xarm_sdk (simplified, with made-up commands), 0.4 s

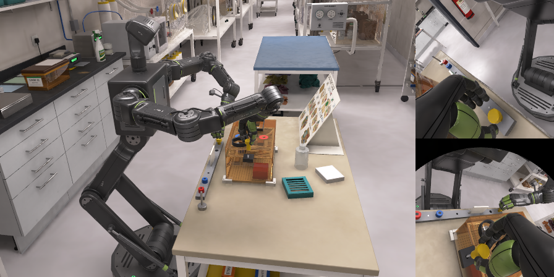R 494 -186 1033, -1 0 -100, -70 72 0, 21, tips 15 29 124, 21 65 126, 4 65 126, -13 59 122, -27 61 109. L 319 160 892, 0 0 -100, 40 92 0, 42, tips 15 -18 125, 21 -76 126, 4 -75 125, -12 -76 122, -28 -78 109. Base. Camera 608 -1460 1665, -19 88 -44, 98 18 -5
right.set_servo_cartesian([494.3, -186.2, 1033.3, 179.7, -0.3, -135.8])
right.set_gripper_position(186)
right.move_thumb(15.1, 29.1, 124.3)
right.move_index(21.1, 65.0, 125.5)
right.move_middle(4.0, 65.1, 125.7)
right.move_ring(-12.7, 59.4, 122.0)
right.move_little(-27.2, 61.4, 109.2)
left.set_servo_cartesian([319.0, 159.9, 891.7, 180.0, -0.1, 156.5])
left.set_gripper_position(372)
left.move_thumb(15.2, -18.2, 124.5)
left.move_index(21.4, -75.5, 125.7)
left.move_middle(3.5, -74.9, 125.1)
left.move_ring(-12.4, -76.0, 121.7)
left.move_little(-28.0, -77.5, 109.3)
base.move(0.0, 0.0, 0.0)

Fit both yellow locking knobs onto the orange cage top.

right.set_servo_cartesian([494.3, -186.0, 1033.0, 179.8, -0.3, -135.8])
right.set_gripper_position(55)
right.move_thumb(16.0, 40.0, 121.5)
right.move_index(21.0, 58.7, 123.6)
right.move_middle(4.4, 59.5, 123.5)
left.set_servo_cartesian([319.2, 160.5, 864.0, 179.9, -0.1, 156.5])
left.move_thumb(15.3, -18.4, 124.5)
left.move_index(21.4, -75.1, 125.7)
left.move_middle(3.6, -74.9, 125.1)
left.move_ring(-12.3, -75.7, 121.7)
left.move_little(-28.0, -77.7, 109.3)
base.move(-0.1, -0.1, 0.0)
